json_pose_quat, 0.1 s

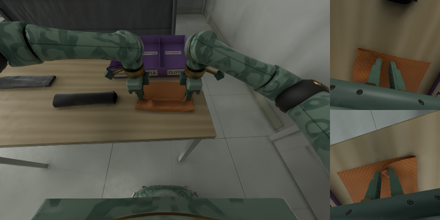R 538 -99 21, 0 2 -100, -100 1 0, 18. L 541 104 21, 1 0 -100, 100 0 1, 18. Base. Head 0 57. Camera 219 0 401, 54 0 -84, 0 -100 0
{"right": {"position": [0.538, -0.099, 0.021], "rotation": [0.007, -0.703, 0.711, 0.006], "gripper": 0.018}, "left": {"position": [0.541, 0.104, 0.021], "rotation": [0.002, 0.707, 0.707, 0.003], "gripper": 0.018}, "base": [0.000, 0.000, 0.000], "head": [-0.002, 0.999]}

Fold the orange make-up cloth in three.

{"right": {"position": [0.555, -0.098, 0.022], "rotation": [0.005, -0.702, 0.712, 0.007], "gripper": 0.022}, "left": {"position": [0.559, 0.103, 0.022], "gripper": 0.022}, "head": [-0.005, 0.998]}
